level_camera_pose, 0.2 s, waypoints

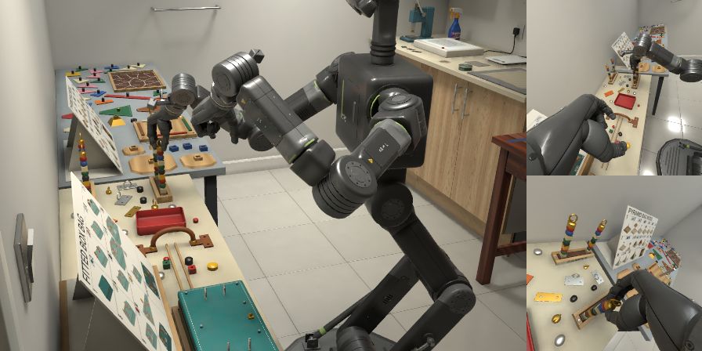R -312 643 1668, 0 100 -1, -74 0 67, 14, tips 14 31 124, 25 60 126, 6 60 125, -10 41 57, -22 41 52. L -87 451 1235, 23 92 32, 84 -2 -54, 29, tips 15 -16 124, 15 -78 125, 6 -44 74, -10 -41 66, -22 -39 59. Base. Camera 826, 0 41 91, 100 -1 0
R422661667500600499426500567014t500500500i500500500m500500500r500500500l500500500 L478613559523592532584498446029t500500500i500500500m500500500r500500500l500500500 B500500500

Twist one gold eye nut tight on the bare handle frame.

R422661667500600500456500590000t502512497i498493498m500495498r500502499 L478613559523592532584497446030
